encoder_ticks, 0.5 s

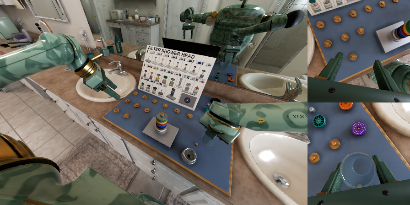R joints 113 21 -116 119 -142 99 99, 466 -107 94, 42 -21 -88, -46 -89 -1, 57. L joints -14 87 37 130 124 -88 -156, 409 333 207, 35 -32 -88, -66 -75 1, 64. Torso joints 295. Base. Camera 157 34 493, 64 29 -71, 42 -91 0
3333,2283,733,3402,431,3174,3173,57,1884,3042,2468,3527,3455,1052,272,64,295,0,0,2048

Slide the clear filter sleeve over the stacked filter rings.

3426,2244,838,3414,539,3148,2989,49,1884,3042,2468,3528,3454,1052,273,64,295,0,0,2048
